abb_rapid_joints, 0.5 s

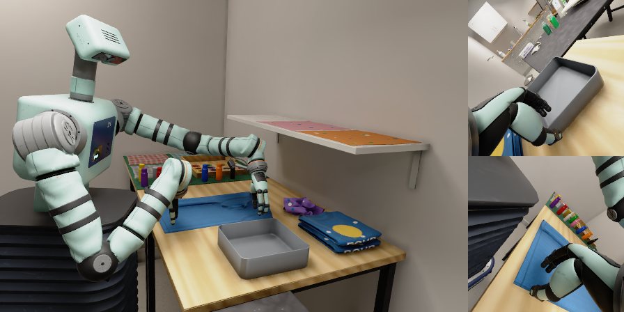R joints 28 13 -28 125 97 -128 12, 328 -14 826, 0 0 -100, -10 99 0, 35, tips 12 16 105, 18 63 106, 3 63 105. L joints 77 22 -48 63 100 -77 -7, 596 -37 871, 0 0 -100, -27 96 0, 34, tips 12 -16 105, 18 -63 106, 4 -63 105. Torso joints 201. Base. Camera 454 -950 1242, 6 97 -22, 100 -6 4
T_ROB_R: MoveAbsJ [28.0,12.6,-27.6,124.9,97.4,-128.1,12.0], vmax, fine, tool0;
T_ROB_R: g_MoveTo 34.7;
T_ROB_R: Set_thumb [12.3,15.6,104.8];
T_ROB_R: Set_index [17.7,62.8,105.5];
T_ROB_R: Set_middle [3.2,63.0,105.5];
T_ROB_L: MoveAbsJ [76.8,21.9,-48.2,63.2,99.8,-77.1,-7.4], vmax, fine, tool0;
T_ROB_L: g_MoveTo 34.5;
T_ROB_L: Set_thumb [12.5,-15.7,104.7];
T_ROB_L: Set_index [17.9,-63.0,105.9];
T_ROB_L: Set_middle [3.9,-62.7,105.4];
Set_torso [200.7];
Set_base [0.0,0.0,0.0];

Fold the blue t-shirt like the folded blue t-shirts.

T_ROB_R: g_MoveTo 34.8;
T_ROB_R: Set_thumb [12.6,16.0,105.0];
T_ROB_R: Set_index [17.7,62.6,105.5];
T_ROB_R: Set_middle [3.3,62.3,105.4];
T_ROB_L: MoveAbsJ [75.3,24.5,-44.5,58.7,108.1,-83.4,-21.0], vmax, fine, tool0;
T_ROB_L: Set_thumb [12.6,-15.5,104.7];
T_ROB_L: Set_middle [3.9,-62.8,105.4];
